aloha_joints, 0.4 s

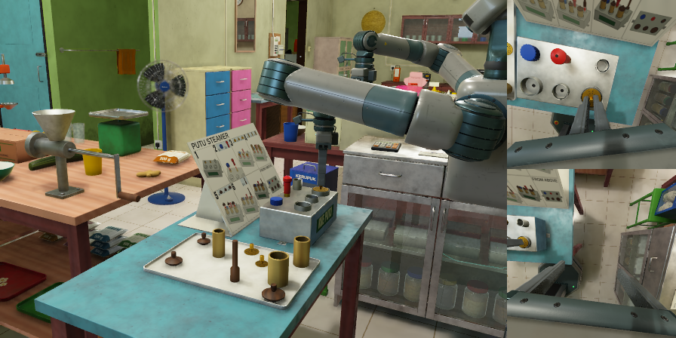R joints 124 60 -104 113 -68 98 -128, 506 -353 320, 0 0 -100, 0 -100 0, 128. L joints 102 12 -103 107 -81 77 -64, 511 -33 139, -1 0 -100, 40 -92 0, 10. Torso joints 636. Base. Camera -25 1260 550, 50 -82 -26, -85 -53 2
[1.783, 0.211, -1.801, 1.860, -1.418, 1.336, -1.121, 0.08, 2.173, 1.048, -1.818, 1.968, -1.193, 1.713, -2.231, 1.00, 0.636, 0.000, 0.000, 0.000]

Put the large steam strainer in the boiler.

[1.764, 0.209, -1.814, 1.862, -1.442, 1.323, -1.115, 0.06, 2.173, 1.048, -1.818, 1.969, -1.193, 1.713, -2.231, 1.00, 0.636, 0.000, 0.000, 0.000]
